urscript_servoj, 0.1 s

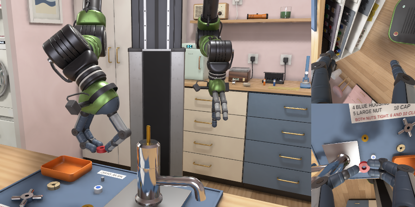R joints -6 26 70 38 -75 116, 653 -94 125, 2 4 -100, -40 -92 -5, 16, tips 0 -16 128, 12 17 130, -12 16 130. L joints 0 -39 129 0 -104 0, 253 220 84, 44 0 -90, -90 0 -44, 126, tips 0 75 145, 12 -74 147, -12 -74 147. Torso joints 779. Base. Camera 1268 41 375, -97 -3 -22, -3 100 0
servoj([-0.0976, 0.4492, 1.2197, 0.6590, -1.3116, 2.0189]) # right
rq_move(223) # right
set_thumb([0.000, -0.016, 0.128]) # right
set_index([0.012, 0.017, 0.130]) # right
set_middle([-0.012, 0.016, 0.130]) # right
servoj([-0.0059, -0.6748, 2.2432, 0.0029, -1.8105, 0.0061]) # left
rq_move(0) # left
set_thumb([0.000, 0.075, 0.145]) # left
set_index([0.012, -0.074, 0.147]) # left
set_middle([-0.012, -0.074, 0.147]) # left
set_torso([0.779])
set_base([0.000, 0.000, 0.0000])

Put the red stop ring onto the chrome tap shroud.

servoj([-0.1912, 0.5050, 1.3088, 0.6081, -1.3767, 2.1853]) # right
rq_move(253) # right
set_thumb([0.000, -0.013, 0.127]) # right
set_index([0.012, 0.014, 0.129]) # right
set_middle([-0.012, 0.014, 0.129]) # right
